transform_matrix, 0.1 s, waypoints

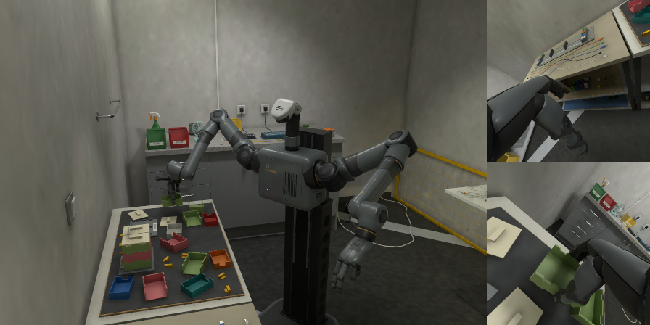R 265 -600 920, -1 0 -100, -55 -84 1, 72, tips 17 4 124, 28 93 125, 6 93 124, -13 42 57. L 421 467 975, 0 0 -100, -100 9 0, 96, tips 17 13 122, 29 -106 123, 6 -107 125, -13 -40 67. Base. Camera 1412 898 1681, -72 -63 -29, -65 76 -1
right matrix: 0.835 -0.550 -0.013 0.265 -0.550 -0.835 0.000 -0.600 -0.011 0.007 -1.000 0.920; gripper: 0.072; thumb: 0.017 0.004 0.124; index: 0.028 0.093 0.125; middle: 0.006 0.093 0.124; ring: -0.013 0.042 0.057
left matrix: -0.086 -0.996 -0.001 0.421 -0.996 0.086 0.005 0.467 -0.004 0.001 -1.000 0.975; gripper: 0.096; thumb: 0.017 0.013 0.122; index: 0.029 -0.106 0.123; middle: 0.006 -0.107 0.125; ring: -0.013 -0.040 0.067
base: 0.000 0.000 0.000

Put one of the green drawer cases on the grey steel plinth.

right matrix: 0.884 -0.468 -0.012 0.274 -0.468 -0.884 0.000 -0.600 -0.011 0.006 -1.000 0.923; gripper: 0.058; thumb: 0.019 0.040 0.119; index: 0.027 0.073 0.125; middle: 0.006 0.076 0.123; ring: -0.013 0.041 0.057
left matrix: -0.086 -0.996 0.000 0.422 -0.996 0.086 0.004 0.467 -0.004 0.001 -1.000 0.975
